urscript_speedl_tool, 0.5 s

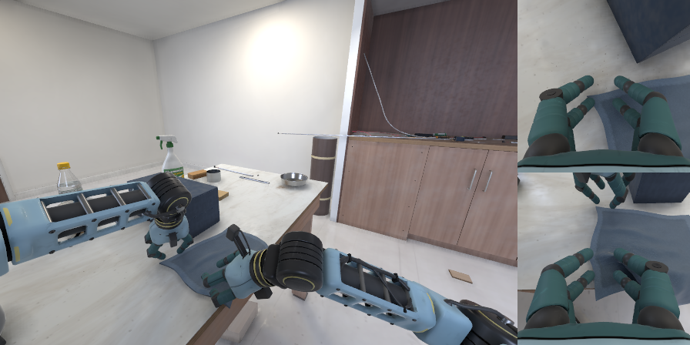R -87 347 353, -68 58 44, 55 0 84, 26, tips 19 -22 131, 19 21 131, -19 22 131, -19 -22 131. L -239 350 462, -28 87 42, 84 1 54, 27, tips 19 21 131, 19 -21 131, -19 -21 131, -19 21 131. Camera 1191, 0 29 96, 100 0 0

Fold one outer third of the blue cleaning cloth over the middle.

speedl(in_tool([-0.017, 0.001, 0.013, 0.02, 0.00, 0.00]), a=5) # right
rq_move(194) # right
set_thumb([0.000, 0.000, 0.000]) # right
set_index([0.000, 0.000, 0.000]) # right
set_middle([0.000, 0.000, 0.002]) # right
set_ring([0.000, 0.000, 0.000]) # right
speedl(in_tool([-0.012, 0.000, 0.018, 0.00, 0.00, 0.00]), a=5) # left
rq_move(193) # left
set_thumb([0.000, 0.000, 0.000]) # left
set_index([0.000, 0.000, 0.000]) # left
set_middle([0.000, 0.000, 0.000]) # left
set_ring([0.000, 0.000, 0.000]) # left
